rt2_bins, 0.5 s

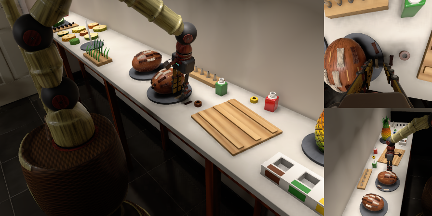R 509 0 904, -4 22 -97, 18 -96 -22, 36. Base. Camera 40 -921 1510, 31 77 -55, 89 -44 -11

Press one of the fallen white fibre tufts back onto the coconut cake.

0 128 128 127 126 127 127 185 128 128 128
